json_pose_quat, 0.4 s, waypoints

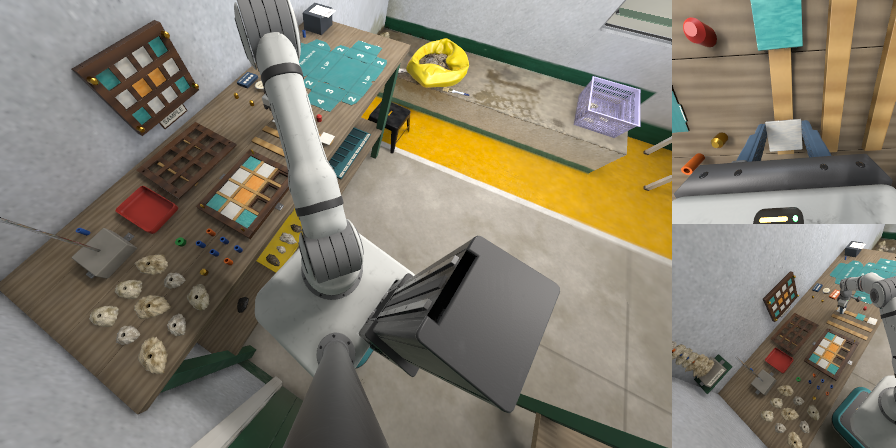R 608 -348 840, 0 0 -100, -20 98 0, 49. Base. Camera -38 104 1486, 26 -32 -91, -77 -63 0
{"arm": {"position": [0.608, -0.348, 0.840], "rotation": [0.001, -0.102, 0.995, -0.001], "gripper": 0.049}, "base": [0.000, 0.000, 0.000]}

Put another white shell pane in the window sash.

{"arm": {"position": [0.605, -0.344, 0.865], "gripper": 0.044}, "base": [-0.001, 0.000, 0.000]}
